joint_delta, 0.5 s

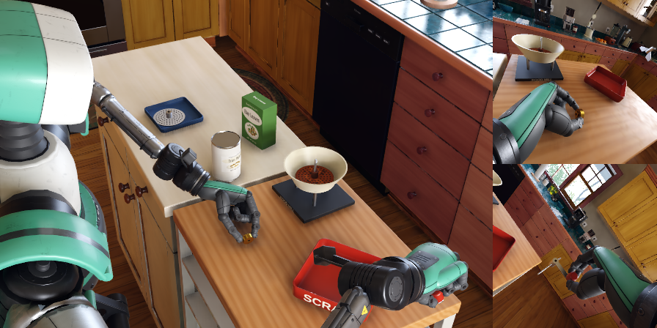R joints 80 72 -71 110 62 -38 14, 595 -252 197, 44 0 -90, 78 50 38, 10, tips 16 33 124, 23 59 126, 7 57 125, -10 43 56, -22 41 51. L joints 42 79 -76 128 -11 -14 140, 408 127 22, 10 -80 -60, -99 -12 0, 8, tips 15 -30 124, 16 -62 125, 7 -45 63, -10 -43 56, -22 -42 51. Torso joints 265. Base. Camera 136 -771 922, 23 76 -61, 96 -29 0

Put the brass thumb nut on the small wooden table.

R500500500500500500500490t503527490i497483494m499487493r500500500l500500500 L495498503498494500504492t504484495i502515495m500500500r500500500l501501500 B500500500
